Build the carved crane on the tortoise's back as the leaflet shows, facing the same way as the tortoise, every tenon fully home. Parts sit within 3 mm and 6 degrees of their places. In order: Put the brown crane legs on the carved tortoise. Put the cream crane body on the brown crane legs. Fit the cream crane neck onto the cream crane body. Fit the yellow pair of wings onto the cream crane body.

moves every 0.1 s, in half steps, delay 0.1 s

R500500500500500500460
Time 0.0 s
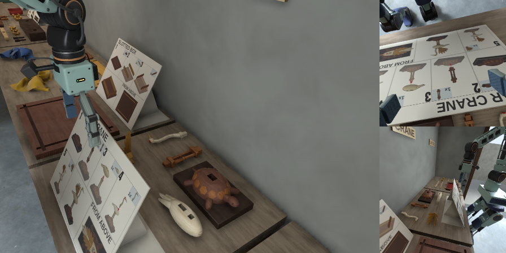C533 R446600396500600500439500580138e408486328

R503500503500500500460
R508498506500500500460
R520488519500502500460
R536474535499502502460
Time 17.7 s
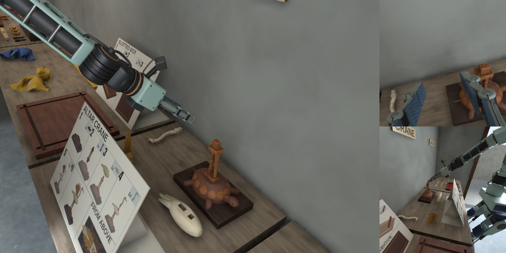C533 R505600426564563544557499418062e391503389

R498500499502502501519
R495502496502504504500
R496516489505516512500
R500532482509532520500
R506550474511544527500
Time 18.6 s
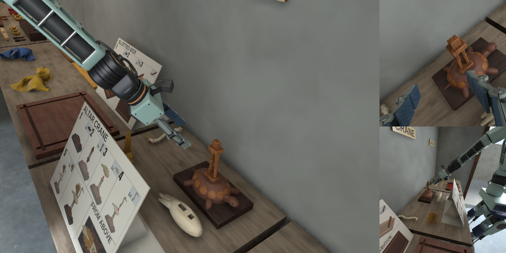C533 R507615417561575524516518403081e403500383

R504566449503558521500
R499570442503564518500
R493570440500566516500
R489564441497564510500
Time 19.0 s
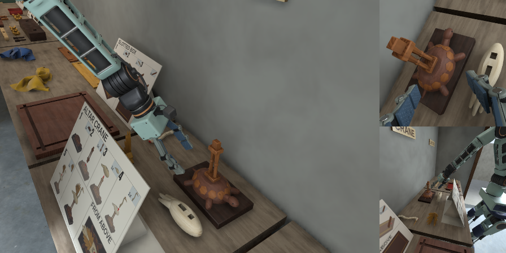C533 R508629406555584500468521407081e417503381

R486560442494564508500
R482550449493556505500
R485536462493542502500
R491522477496524499500
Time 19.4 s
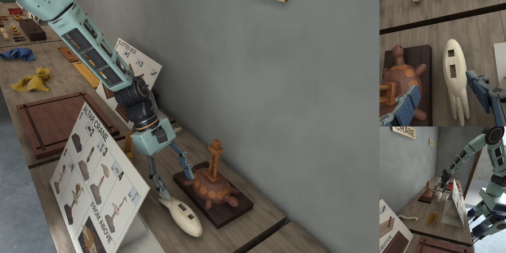C533 R504642394543586474429515431081e424512389

R496512489497510500500
hold
R501502498
hold
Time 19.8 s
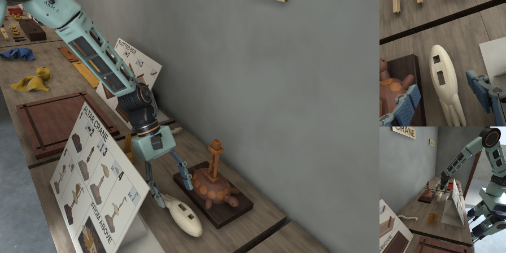C533 R503645390540586467421514440081e425516392

hold
R505510497
R509524492
R517542486501498498500
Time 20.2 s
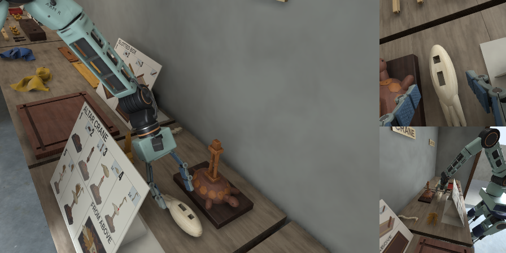C533 R504647390540586467421513440081e426516392

R524552481
R524552481
R521546484
R515532489
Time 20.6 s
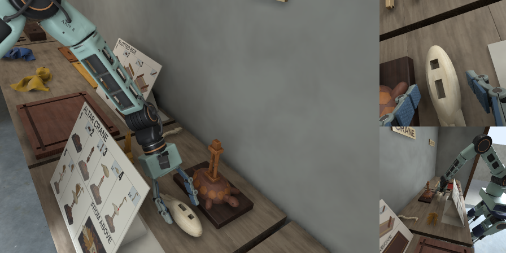C533 R509658386540586468422514439081e431524396

R508520494
hold
R501502498
hold
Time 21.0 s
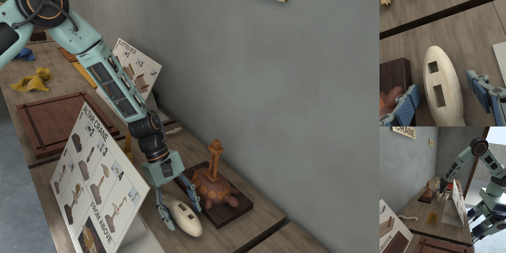C533 R510661385541586468422514439081e434528397

R500500500
R500500503500500500460
R500500500500500500460
R500500500500500500460
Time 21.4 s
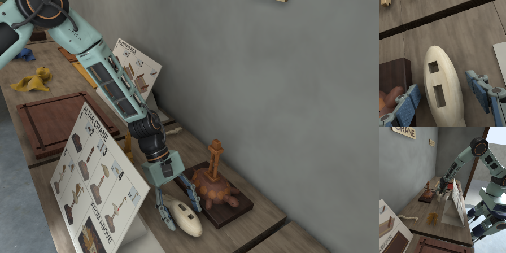C533 R510661385541586468422514439076e434528397

R500500500500500500460
R500500500500500500460
R500500500500500500490
R500500500500500500490
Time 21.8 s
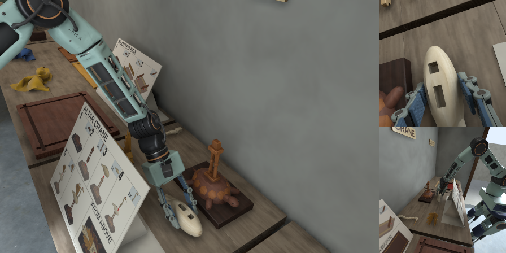C533 R510661385541586468422514439052e434528397

R500500500500500500490
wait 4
R500490500
R500476503
R504448508499500502500
R506424515496502505500
